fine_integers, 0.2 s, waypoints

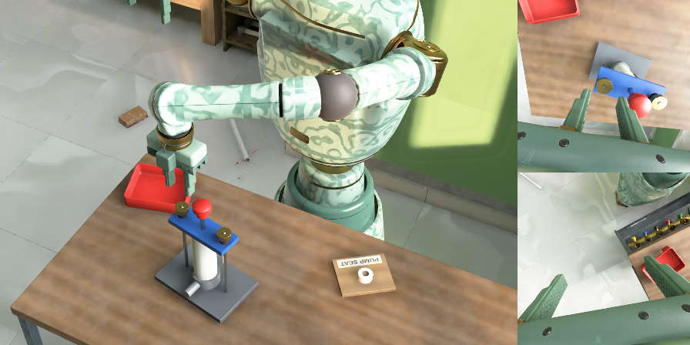R 259 -398 335, 0 0 -100, 0 100 0, 110. L 577 33 269, 0 0 -100, -15 99 0, 37. Base. Camera 1299 878 1394, -53 -47 -70, -67 74 1
25889,-39839,33528,8,-31413,-6,11000,57699,3326,26891,-2385,31320,-4,3698,0,0,0

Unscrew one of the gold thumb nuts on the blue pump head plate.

25886,-39843,33526,9,-31418,-3,11000,57967,3508,24842,-1975,31353,-1,3698,-3,-15,-2
